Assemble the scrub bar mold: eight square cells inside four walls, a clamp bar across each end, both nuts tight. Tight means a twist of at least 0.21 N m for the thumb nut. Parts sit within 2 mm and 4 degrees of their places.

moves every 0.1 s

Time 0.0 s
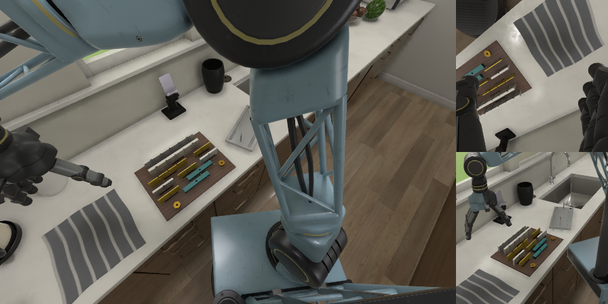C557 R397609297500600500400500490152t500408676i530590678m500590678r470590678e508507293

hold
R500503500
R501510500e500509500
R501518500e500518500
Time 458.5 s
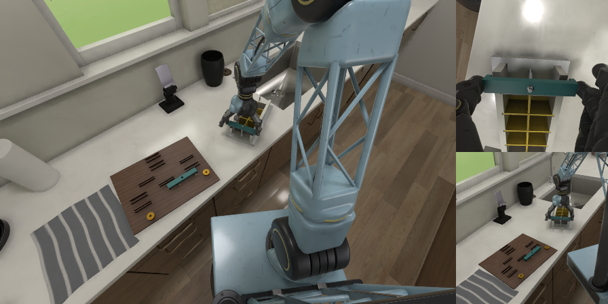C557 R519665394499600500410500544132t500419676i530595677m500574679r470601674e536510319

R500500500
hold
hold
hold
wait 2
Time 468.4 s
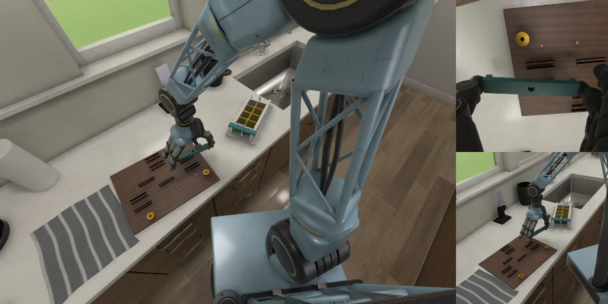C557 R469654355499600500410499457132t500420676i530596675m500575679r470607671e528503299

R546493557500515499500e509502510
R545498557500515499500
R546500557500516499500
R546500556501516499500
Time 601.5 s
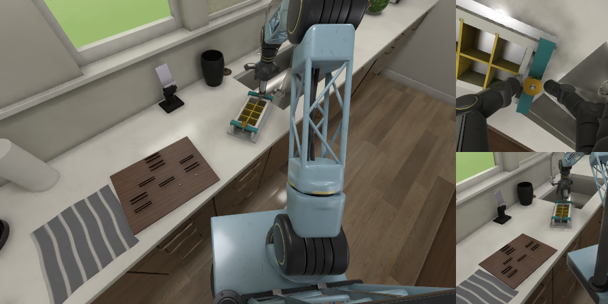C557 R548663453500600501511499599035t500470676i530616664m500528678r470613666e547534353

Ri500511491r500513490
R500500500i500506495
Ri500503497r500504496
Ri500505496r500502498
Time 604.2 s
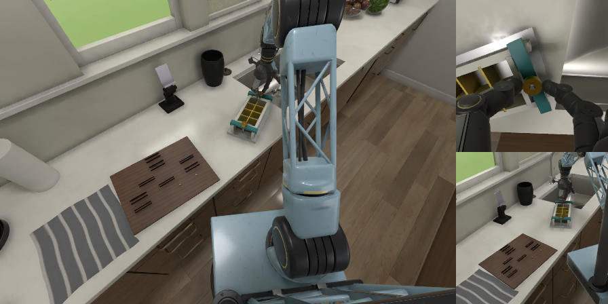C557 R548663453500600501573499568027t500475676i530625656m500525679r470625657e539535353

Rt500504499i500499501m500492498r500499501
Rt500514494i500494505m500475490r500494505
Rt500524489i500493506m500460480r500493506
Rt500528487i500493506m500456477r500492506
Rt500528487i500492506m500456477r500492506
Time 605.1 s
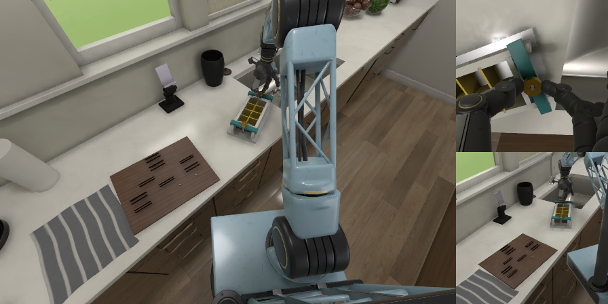C557 R548663453500600501573499568023t500477675i530610668m500522678r470609669e538535353

Ri500492505r500492505
R501499499500497500500i500492505r500492505
R501499499500494500500i500493504r500491504
R501499499500489500500
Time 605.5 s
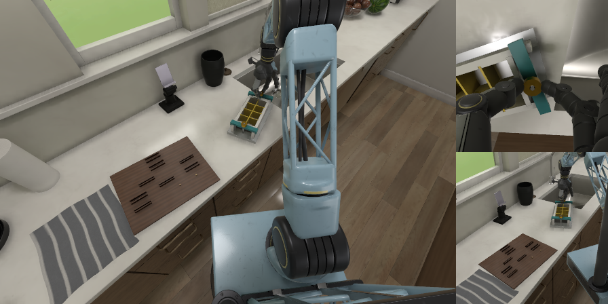C557 R548663453500600501571499571023t500477675i530601674m500522678r470599674e539535353

R501499499500486500500
R502499499500484500500
R502499499500484500500
R502499499500484500500
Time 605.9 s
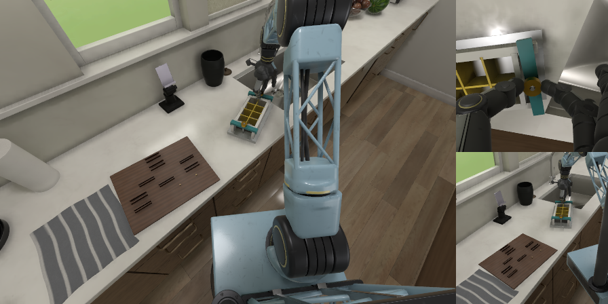C557 R548663453500600501555499583022t500477675i530599675m500522678r470595676e541535353

R502499499500483500500i500499500r500499501
R501499500500483500500
R501499500500484500500
R501499500500484500500i500497501
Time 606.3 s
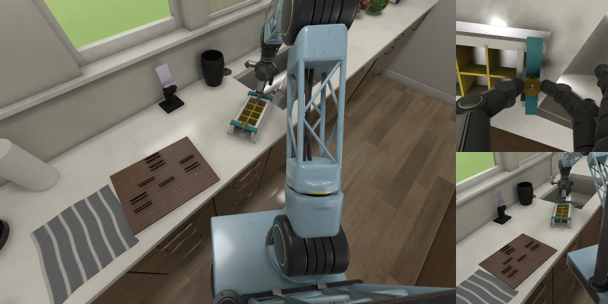C557 R548663453500600501535499594022t500477675i530597675m500522678r470595676e544535353

R501499500500484500500
R501499500500484500500
R501499500500483500500
R501499500500483500500
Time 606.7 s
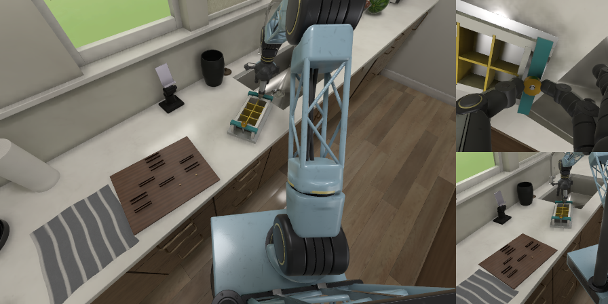C557 R548663453500600501513499599022t500477675i530595676m500522678r470594676e547534353

R501499501500485500500
R501499501500491500500
R500499501500496500500
hold
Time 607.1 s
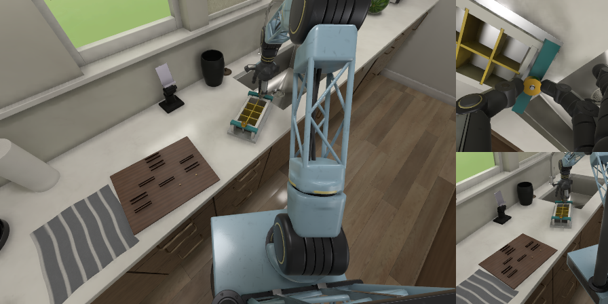C557 R548663453500600501499499600022t500477675i530595676m500522678r470594676e548535353

hold
Rt500521491m500467485
Rt500507497m500488496
Rt500499500m500500501
Rm500501500
R501499500
Rt500500499m500501499
Rt500498499m500503499
Rt500497500m500504500
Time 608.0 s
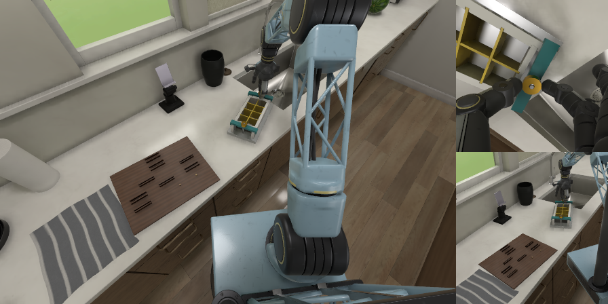C557 R548663453500600501498499600028t500473675i530595676m500524678r470594676e548535353

Rt500497500
Ri500502499m500502500r500502499
Ri500515492m500501500r500515492
Ri500520489r500520489
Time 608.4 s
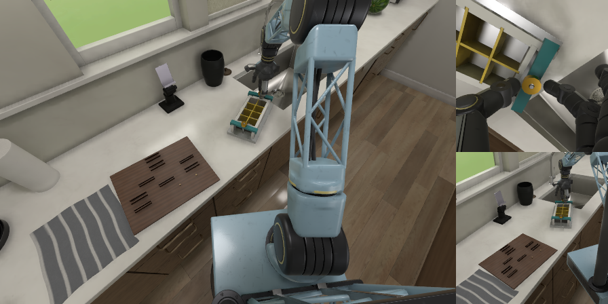C557 R548663453500600501498499600034t500471675i530602673m500528678r470602673e548535353

Ri500520488r500522486
R500499500t500496500i500516489m500504500r500516489
R500498500t500492500i500511491m500508500r500511491
R500494500t500489500i500507494m500511500r500507494
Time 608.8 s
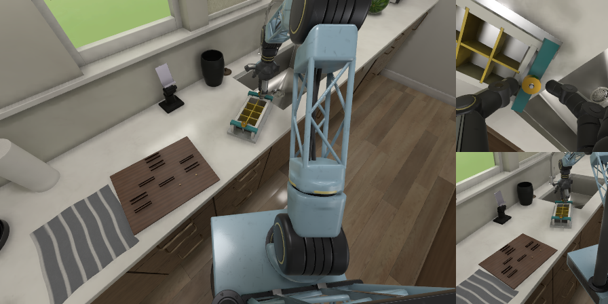C557 R548662453500600501498499600043t500466675i530621660m500532678r470622660e548534353

R500488499t500488500i500504496m500512500
R500486500500497500500t500487500m500512500r500505496
R500489500500493500500t500487500m500512500
R500493500500490500500t500487500m500512500r500504496
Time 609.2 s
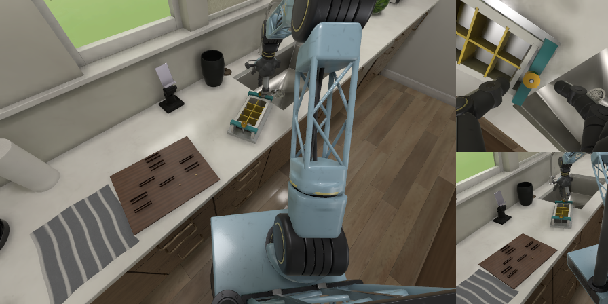C557 R548658453500600501492499600071t500452676i530624657m500546678r470624657e549533351

R500494500500489500500t500487500m500512500r500501499
R500494500500487500500t500487500m500512500
R500497500500485500500t500487500m500512500
R500500500500485500500t500487500m500512500
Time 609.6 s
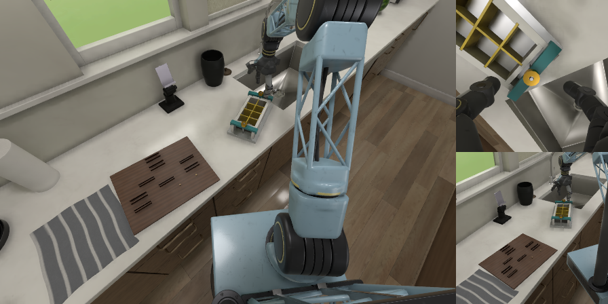C557 R548656453500600501473499596099t500438676i530624657m500561678r470625657e551532350

R500501500500484500500t500487500m500512500
R500502500500484499500t500487500m500512500
R500502500500484500500t500489500m500511500
R499502500500484500500t500489500m500511500
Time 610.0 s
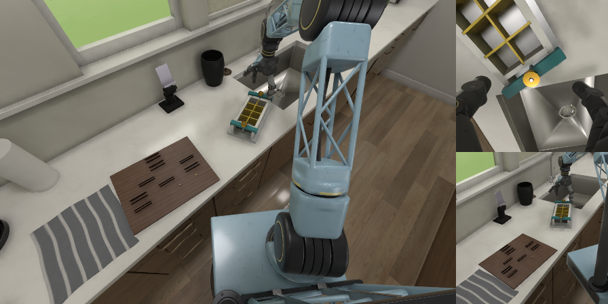C557 R548657453500600501452499588127t500425676i530624657m500575678r470625657e553533351

R501502500500484500500t500487500m500511500
R500502500500484500500t500490501m500511500
R500502500500484500500t500494501
R500501500500484500500t500495500
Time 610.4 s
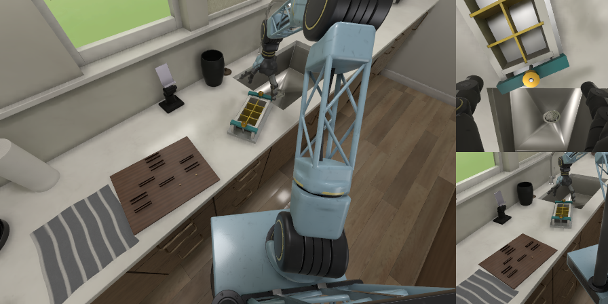C557 R548657453500600500433499574150t500414677i530624657m500587678r470625657e556533351

R500502500500484500500
R500502500500483500500
R500502500500484500500
R501501500500484500500
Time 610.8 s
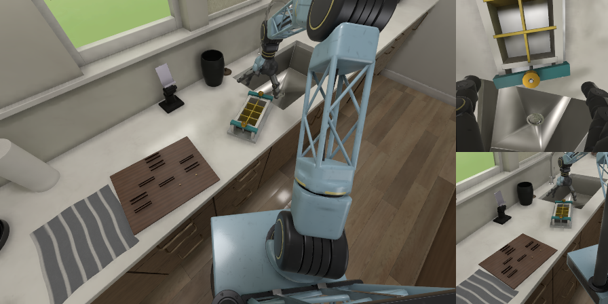C557 R548658453500600500418500557152t500410676i530624657m500587678r470625657e558534352

R500501500500484499500
R500501500500485499500
R499501500500488500500
R500501500500491500500
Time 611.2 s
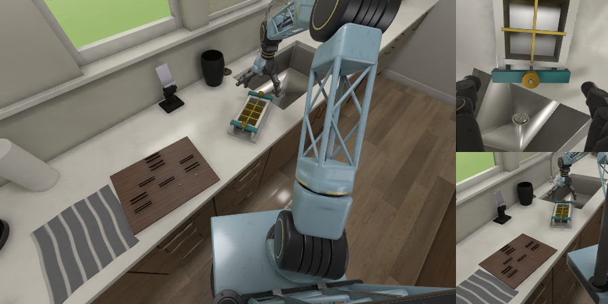C557 R548659453500600500408500539152t500410676i530624657m500587678r470625657e560535352

R501501500500495500500
R500500500500498500500
hold
hold
R500504500
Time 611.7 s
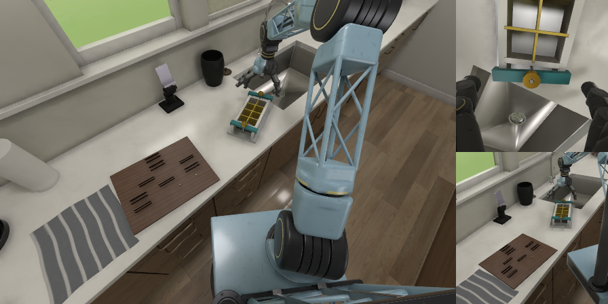C557 R548659453500600500407500536152t500410676i530624657m500587678r470625657e561535352

R501508499500499500500
R501514499
R500517500
R500518500
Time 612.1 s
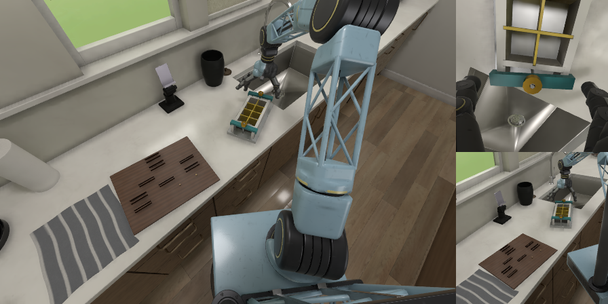C557 R548664453500600500407500536152t500410676i530624657m500587678r470625657e561537354

R500515500
R501508500
R500503500
hold
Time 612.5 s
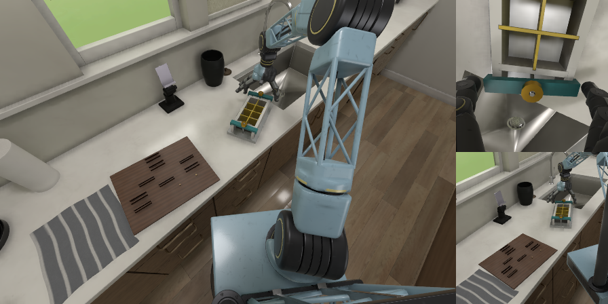C557 R548668453500600500407500536152t500410676i530624657m500587678r470625657e561538355

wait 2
Rt500503500m500497500
Rt500505500m500495500
hold
Rt500504500m500496500
Rt500503500m500496500
Rt500503500m500496500
Rt500503500m500496500
Rm500496500
Rt500503500m500501500
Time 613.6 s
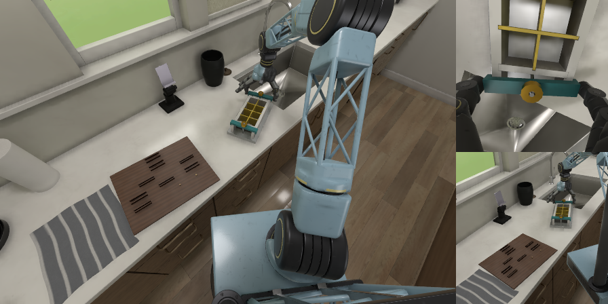C557 R548668453500600500407500536137t500419676i530624657m500579678r470625657e561538355

Rt500503501i500499502m500493502r500498501
Rt500509502i500495505m500484503r500494505
Rt500513503i500493506m500475503r500493506
Rt500513503i500493506r500492506
Rt500514502i500492506m500476502r500492506
